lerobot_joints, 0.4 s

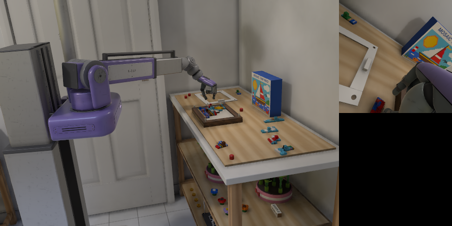R joints -48 83 185 -34 -65 66, 600 494 69, 0 -1 -100, 99 -14 0, 12, tips 15 26 122, 15 69 123, 7 36 86, -9 32 78, -18 32 70. Torso joints 653. Base. Camera 355 -1212 582, 1 95 -33, 100 -3 -8
{"j1.pos": -48.5, "j2.pos": 82.8, "j3.pos": 184.9, "j4.pos": -33.9, "j5.pos": -64.7, "j6.pos": 66.2, "grip.pos": 12, "thumb_x.pos": 14.9, "thumb_y.pos": 25.8, "thumb_z.pos": 122.3, "index_x.pos": 15.0, "index_y.pos": 68.8, "index_z.pos": 122.7, "middle_x.pos": 6.5, "middle_y.pos": 35.8, "middle_z.pos": 86.3, "ring_x.pos": -8.6, "ring_y.pos": 31.6, "ring_z.pos": 78.4, "little_x.pos": -18.2, "little_y.pos": 32.2, "little_z.pos": 70.1, "t1.pos": 653.2, "forward.pos": 0.0, "left.pos": 0.0, "turn_left.pos": 0.0}

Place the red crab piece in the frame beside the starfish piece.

{"j1.pos": -48.3, "j2.pos": 82.0, "j3.pos": 183.5, "j4.pos": -33.2, "j5.pos": -62.3, "j6.pos": 64.5, "grip.pos": 13, "thumb_x.pos": 15.0, "thumb_y.pos": 25.6, "thumb_z.pos": 122.4, "index_x.pos": 15.0, "index_y.pos": 70.0, "index_z.pos": 123.4, "middle_x.pos": 6.5, "middle_y.pos": 35.3, "middle_z.pos": 85.5, "ring_x.pos": -8.6, "ring_y.pos": 31.5, "ring_z.pos": 78.1, "little_x.pos": -17.9, "little_y.pos": 31.9, "little_z.pos": 69.9, "t1.pos": 653.3, "forward.pos": -0.1, "left.pos": -0.1, "turn_left.pos": 0.0}
